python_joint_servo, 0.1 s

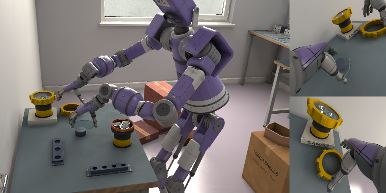R joints 55 47 -45 100 19 -83 76, 533 -307 56, 0 0 -100, 79 -62 0, 96, tips 15 -30 112, 21 123 112, 4 124 114, -13 124 110. L joints 65 16 -62 91 23 -64 40, 531 -54 56, 4 -7 -100, -91 42 -7, 92, tips 16 7 125, 21 -100 126, 4 -101 125, -13 -97 121. Torso joints 465. Base. Camera 880 1245 794, -42 -82 -40, -90 43 6
right.servo_j([0.960, 0.820, -0.782, 1.737, 0.335, -1.454, 1.327])
right.gripper.move(0.096)
right.move_thumb(0.015, -0.030, 0.112)
right.move_index(0.021, 0.123, 0.112)
right.move_middle(0.004, 0.124, 0.114)
right.move_ring(-0.013, 0.124, 0.110)
left.servo_j([1.136, 0.288, -1.085, 1.595, 0.399, -1.121, 0.692])
left.gripper.move(0.092)
left.move_thumb(0.016, 0.007, 0.125)
left.move_index(0.021, -0.100, 0.126)
left.move_middle(0.004, -0.101, 0.125)
left.move_ring(-0.013, -0.097, 0.121)
torso.move(0.465)
base.move(0.000, 0.000, 0.000)

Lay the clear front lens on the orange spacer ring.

right.move_thumb(0.015, -0.030, 0.113)
right.move_middle(0.004, 0.123, 0.114)
right.move_ring(-0.013, 0.124, 0.111)
left.servo_j([1.166, 0.365, -1.062, 1.723, 0.513, -1.168, 0.613])
left.gripper.move(0.078)
left.move_thumb(0.015, -0.007, 0.127)
left.move_index(0.021, -0.093, 0.127)
left.move_middle(0.004, -0.093, 0.125)
left.move_ring(-0.013, -0.094, 0.122)
